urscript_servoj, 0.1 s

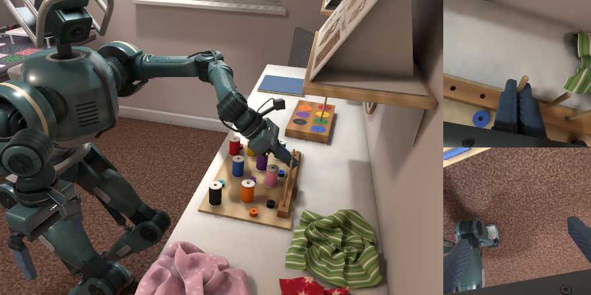R joints -1 92 18 116 -81 105 -153, 336 -423 59, 0 0 -100, 0 -100 0, 110. L joints 98 8 -96 69 -129 74 78, 680 29 75, 75 13 -65, 17 -99 0, 4. Torso joints 219. Base. Camera 793 -769 571, -31 81 -50, 93 37 3
servoj([-0.0233, 1.5997, 0.3208, 2.0230, -1.4119, 1.8242, -2.6619]) # right
rq_move(0) # right
servoj([1.7124, 0.1381, -1.6800, 1.1999, -2.2534, 1.2871, 1.3643]) # left
rq_move(246) # left
set_torso([0.219])
set_base([0.000, 0.000, 0.0000])

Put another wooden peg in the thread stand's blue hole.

servoj([1.7400, 0.1432, -1.6609, 1.1951, -2.2289, 1.3047, 1.3330]) # left
rq_move(255) # left
